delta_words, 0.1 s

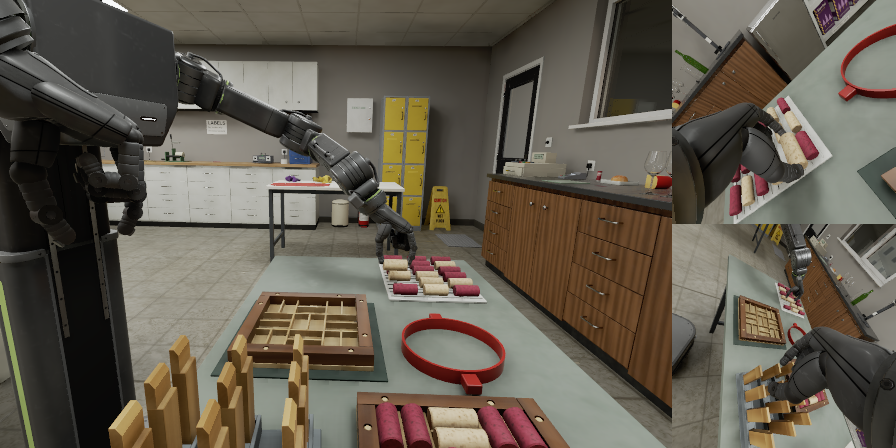R -182 59 254, 0 100 0, 64 0 77, 15, tips 12 20 104, 13 60 105, 5 36 62, -9 34 55, -18 32 50. L 129 220 686, 0 100 0, -100 0 3, 28, tips 13 -11 104, 13 -67 105, 6 -36 57, -8 -33 51, -17 -33 47. Base. Camera 301, 0 21 98, 100 -2 0

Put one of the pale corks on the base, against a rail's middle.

R right 0 close 1t500500500i500500500m500500500r500500500l501500499 L left 40 up 7 near 56 tipaway 0 close 15t501484498i501516498m500500497r500500499l500500499 B500500500
